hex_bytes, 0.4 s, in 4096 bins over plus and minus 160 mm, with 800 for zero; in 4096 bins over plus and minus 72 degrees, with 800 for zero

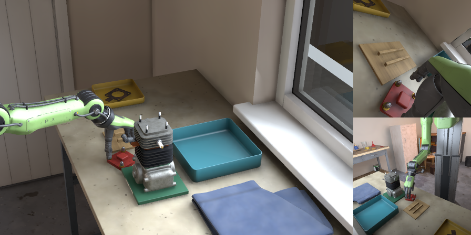R -157 991 1464, 9 99 -6, 70 -2 72, 86, tips 15 -5 125, 23 95 127, 6 98 125, -10 41 66. Base. Camera 1039, 0 52 86, 100 -1 0

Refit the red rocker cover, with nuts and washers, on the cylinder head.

8207EF96F7F67FD7F5196800800800800800800800800800800800800800800800
